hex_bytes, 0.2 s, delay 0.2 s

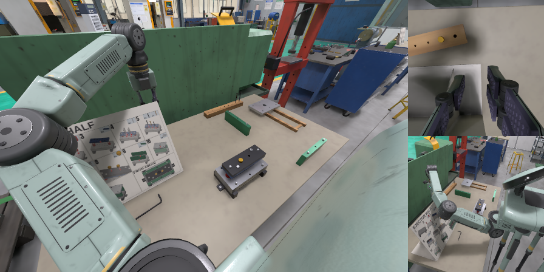R -224 302 504, 1 100 0, 85 -1 52, 29. Base. Camera 504, 0 67 74, 100 0 0

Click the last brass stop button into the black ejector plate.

8F366590F7F07F56D1C13800800800
